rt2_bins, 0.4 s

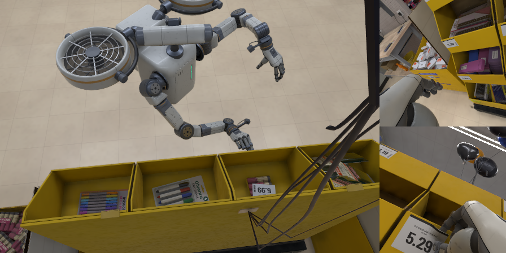R 555 -29 93, 89 -41 -21, 16 -15 97, 2, tips 15 37 125, 16 66 125, 6 43 74, -10 40 66, -21 39 60. L 384 307 250, 0 0 -100, -100 1 0, 96, tips 15 12 123, 21 -106 124, 4 -106 125, -13 -107 122, -28 -104 102. Camera 708 -672 1323, -33 39 -86, 75 66 1

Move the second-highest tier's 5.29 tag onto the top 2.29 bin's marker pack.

0 129 127 129 122 121 128 255 128 135 126 129 122 127 128 128 128 128 128 127 128 128 127 128 128 128 128 128 128 0 128 128 128 128 128 128 128 128 128 128 128 128 128 128 128
